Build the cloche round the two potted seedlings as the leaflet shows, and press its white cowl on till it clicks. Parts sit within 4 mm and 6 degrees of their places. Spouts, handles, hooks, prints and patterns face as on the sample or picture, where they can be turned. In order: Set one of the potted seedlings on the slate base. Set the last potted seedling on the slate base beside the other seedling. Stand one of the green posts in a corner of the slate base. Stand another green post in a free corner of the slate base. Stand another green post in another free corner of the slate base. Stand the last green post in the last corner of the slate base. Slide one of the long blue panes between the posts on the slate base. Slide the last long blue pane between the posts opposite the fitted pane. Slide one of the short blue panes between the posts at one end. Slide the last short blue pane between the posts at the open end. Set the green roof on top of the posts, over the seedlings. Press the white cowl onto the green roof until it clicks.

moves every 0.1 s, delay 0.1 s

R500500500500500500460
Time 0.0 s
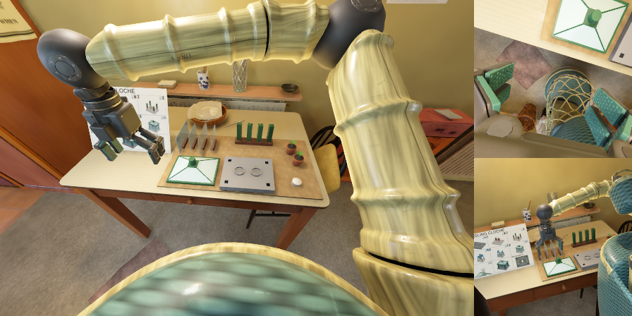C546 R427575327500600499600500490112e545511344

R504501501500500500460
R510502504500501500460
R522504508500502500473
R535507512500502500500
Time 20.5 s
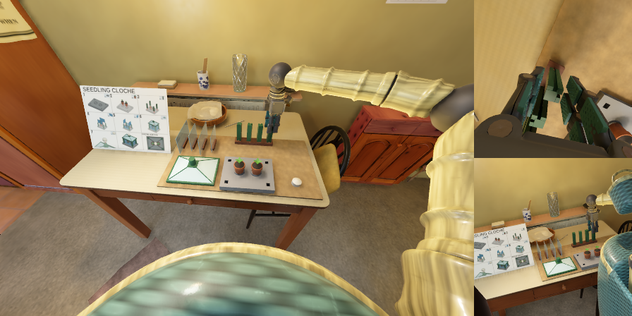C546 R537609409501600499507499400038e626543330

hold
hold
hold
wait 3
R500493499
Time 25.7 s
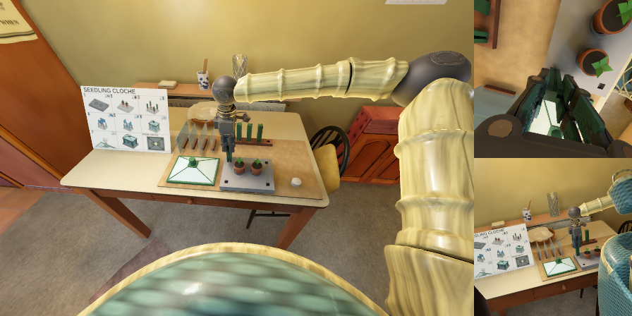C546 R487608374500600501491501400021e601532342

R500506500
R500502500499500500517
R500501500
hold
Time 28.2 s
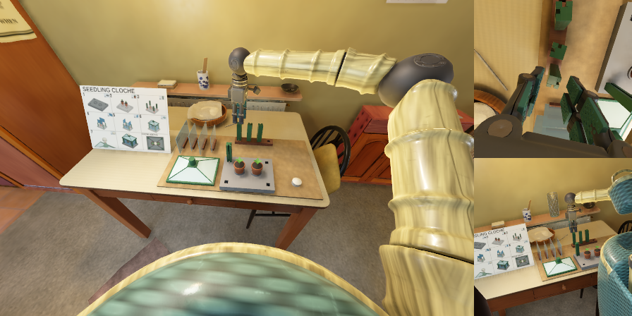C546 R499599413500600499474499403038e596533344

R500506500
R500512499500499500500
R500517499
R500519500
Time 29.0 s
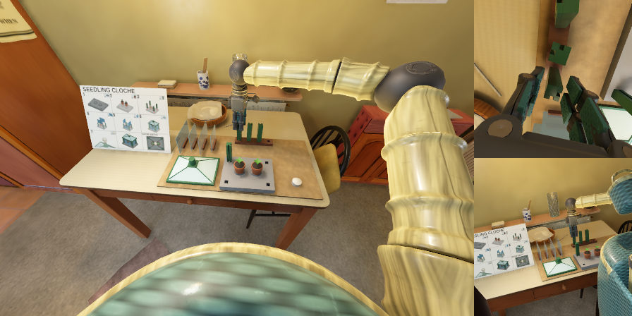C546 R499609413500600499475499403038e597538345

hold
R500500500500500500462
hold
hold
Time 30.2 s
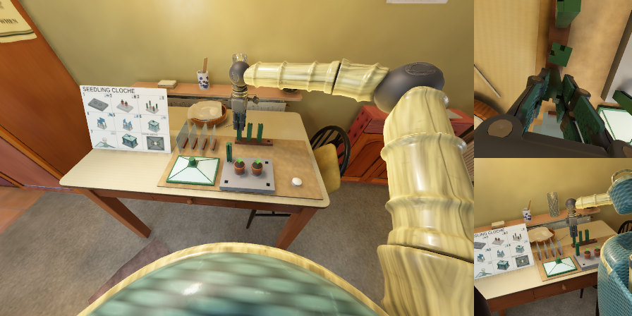C546 R499609413500600499475499403021e597537345

R500458499
R500450499
R501449498e498480493
R505457491500499499500
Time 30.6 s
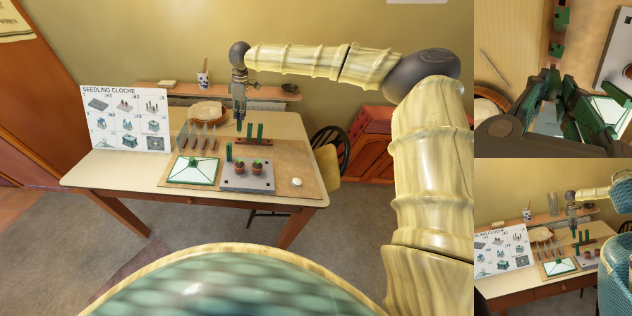C546 R499591413500600499475499403021e596529343

R512470483500498499500
R520489472500497500500
R526505464499496500500
R530514460499496500500
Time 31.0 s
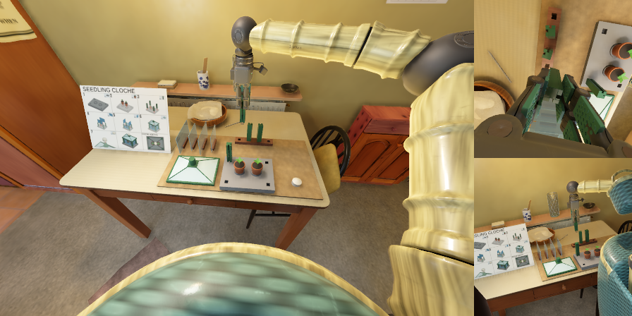C546 R504578406500600500478500403021e602523338

R530517458499496500500
R530519457499495500500
R530519457499495500500e541512477
R529518459499496500500e538513477
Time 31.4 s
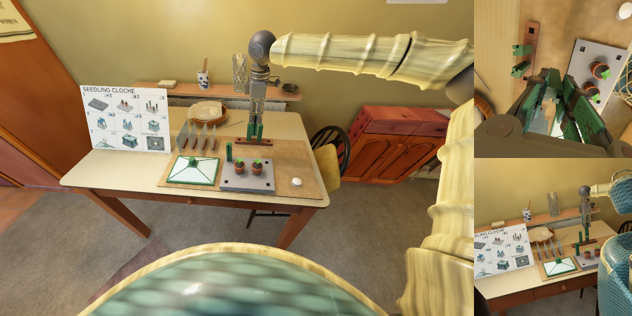C546 R517585388500600500484500401021e620525328

R527519462499496500500
R520521471499497500500
R513523481499498500500
R506522491
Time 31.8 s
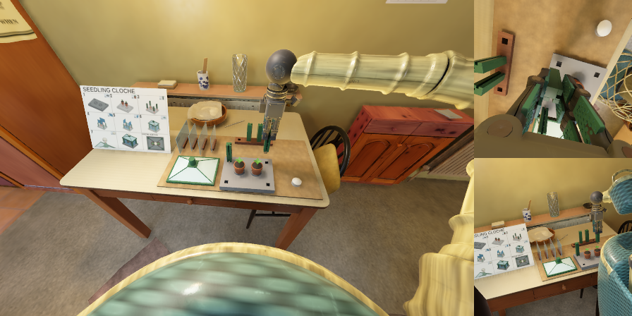C546 R527593372500600500490500400021e634531319

R502518497
R500510499
hold
hold
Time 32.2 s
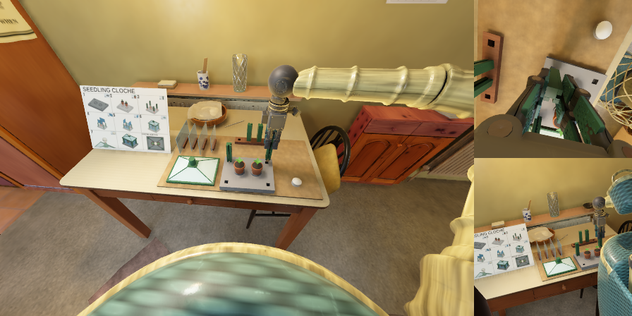C546 R529601369500600499491499400021e637534318

hold
R499504501
R499508501
R500509500
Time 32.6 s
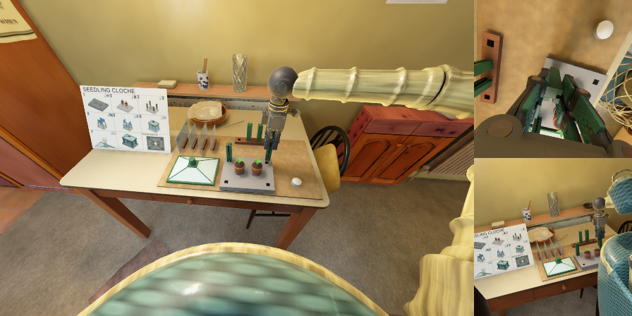C546 R529602370500600499491499400021e637534318

R500508500500499500500
R500508500
R500508500
R500508499
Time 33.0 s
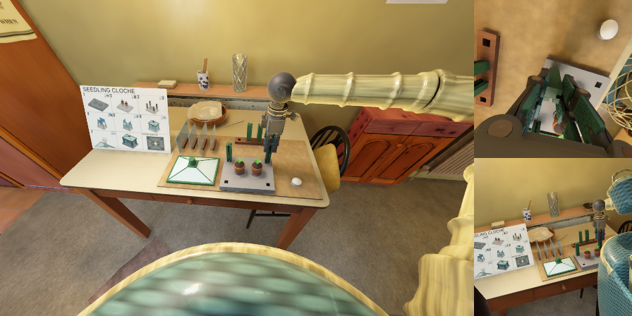C546 R529605370500600499492499400021e637536319

R500509499501500500500
R500510500e501508502
R500511500
R500511500
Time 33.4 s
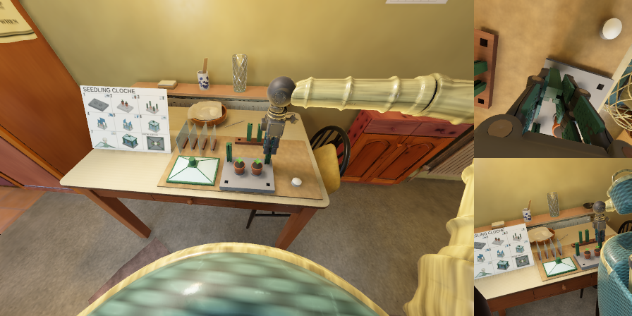C546 R529608370500600500492500400021e637537319

R500514500
R500517500
R500520500
hold
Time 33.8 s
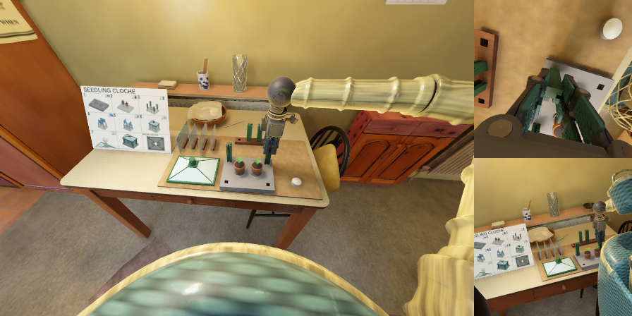C546 R529608370500600501492501400021e637538320

hold
hold
hold
R500513500
R500509500
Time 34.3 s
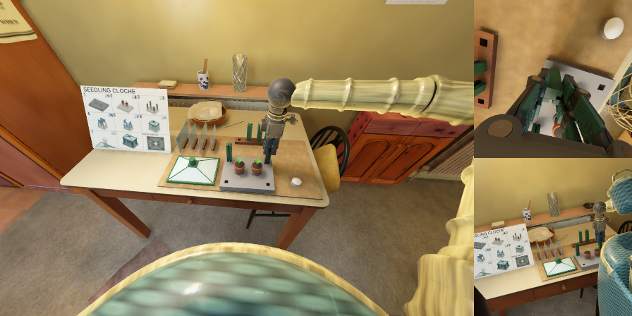C546 R529608370500600501492501400021e637538320

R500505500
R500502500499500499517
R500501500
hold
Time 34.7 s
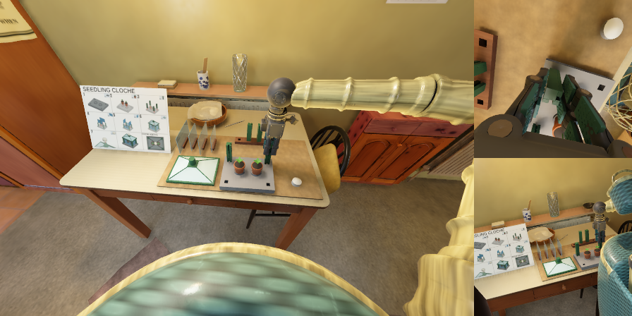C546 R529608369500600500492500400033e637537319

hold
R499499500
hold
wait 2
R500493500
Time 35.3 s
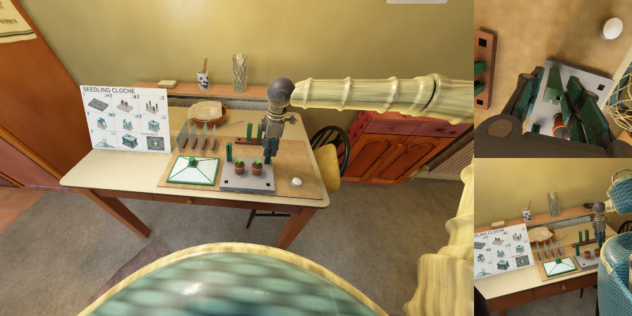C546 R529608369500600500492500400038e637537319

R500485501
R499475504
R498471510500499500500
R497477523500498500500e490495507
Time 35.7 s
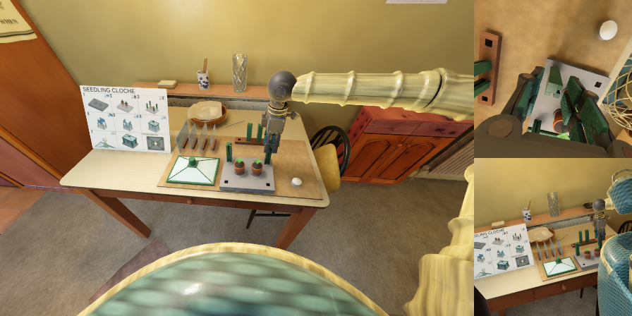C546 R529602370500600500492500400038e636534318

R495488536500497500500
R493496547499496500500
R493498552500495500500
R492499553500495500500
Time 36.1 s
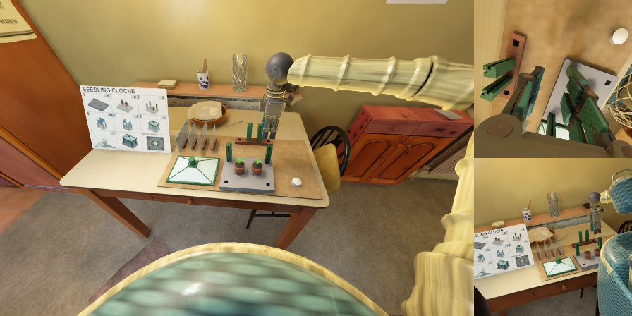C546 R528595384500600499496499400038e630533324

R493500551501495500500
R494502543501496500500e478507518
R496503531501497500500e483507514
R498507517e491506508
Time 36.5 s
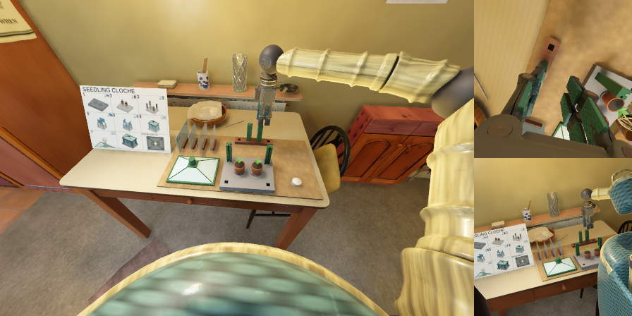C546 R525595406500600498503498400038e619535332

R499511506e497506504
R500509501
R500503500
hold
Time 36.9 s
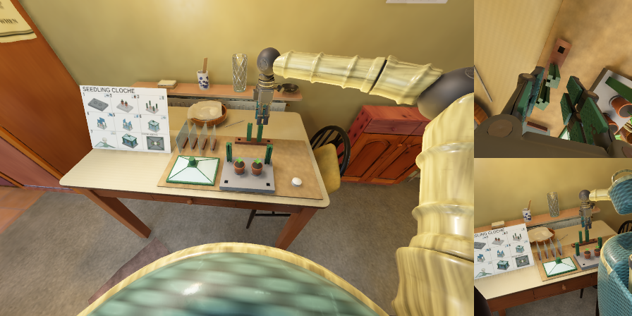C546 R525599410500600499504499400038e617537335

hold
R499505500500499499500
R499511500
R499518500
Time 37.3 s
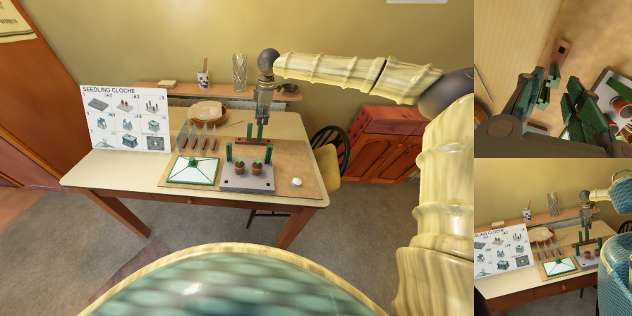C546 R524599410500600499505499400038e617537335

R500520500
R501518500
R500514500
R499507499
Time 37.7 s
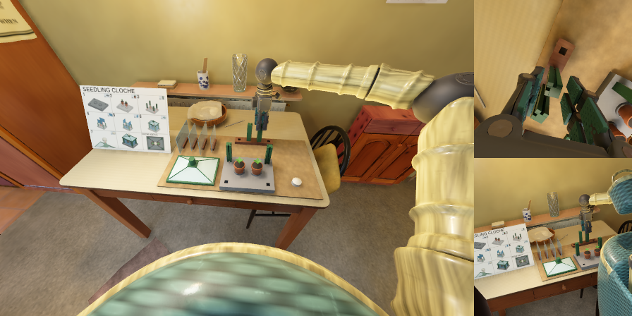C546 R524607410501600499505499400038e617540336

hold
hold
R500500500500500500462
hold
